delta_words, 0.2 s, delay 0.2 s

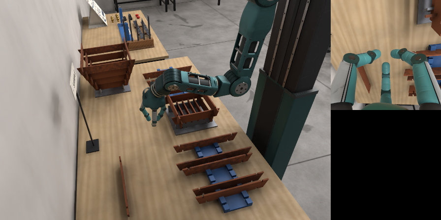R -83 683 799, -10 99 5, 91 11 -41, 24, tips 0 -21 152, 18 10 152, -18 10 152. Base. Camera 851, -3 62 78, 100 5 0

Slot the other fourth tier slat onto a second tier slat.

R left 53 down 29 near 102 ccw 18 tipleft 3 close 1i500500500m500500500
